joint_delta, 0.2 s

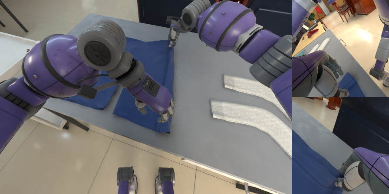R joints 105 26 -74 62 -125 55 -137, 724 -127 803, 0 14 -99, 100 -1 0, 0, tips 13 38 124, 22 49 125, 3 48 126, -12 47 122. L joints 85 30 -57 131 86 -84 -23, 307 -19 864, 0 0 -100, 38 93 0, 36, tips 15 -21 124, 21 -73 125, 4 -72 125, -13 -73 122. Torso joints 327. Base. Head 0 60. Camera 180 0 1190, 50 0 -87, 0 -100 0

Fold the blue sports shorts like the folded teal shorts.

R501497499500491501513501t508544473i495473485m502485491r500501500 L500501500500501500499500t500500500i499500500m500500500r500500500 B497490507 E500499
